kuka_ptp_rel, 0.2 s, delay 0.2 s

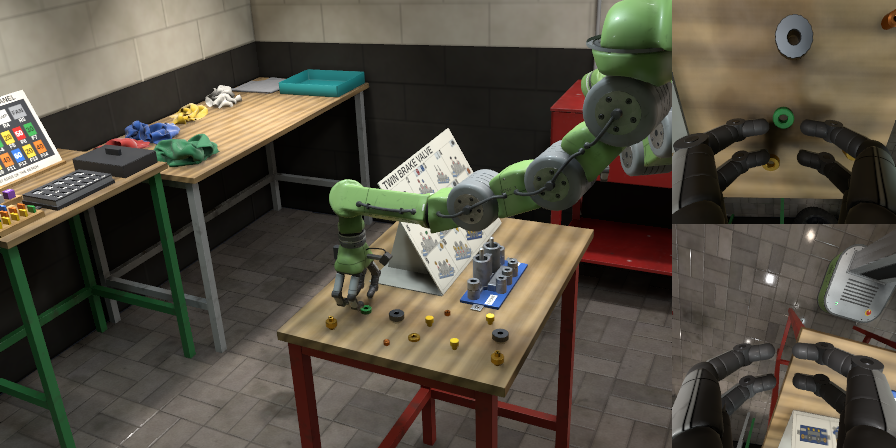R joints 58 -35 80 67 123 145 -42, 266 -491 127, 0 0 -100, -29 96 0, 16, tips 19 -16 131, 18 16 131, -18 16 131, -18 -17 131. L joints -5 37 15 35 146 107 62, 638 145 23, -1 0 -100, 0 100 0, 30, tips 18 23 131, 18 -23 131, -18 -23 130, -18 22 131. Torso joints 808. Base. Camera -116 1402 882, 49 -77 -41, -86 -50 -9

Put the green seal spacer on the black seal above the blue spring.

R: PTP_REL {A1 -0.09, A2 0.10, A3 -0.05, A4 -0.06, A5 -0.03, A6 0.00, A7 0.08}
L: PTP_REL {A1 0.04, A2 0.37, A3 -0.30, A4 -0.28, A5 0.12, A6 -0.24, A7 0.08}
L: GRIP(29.7)
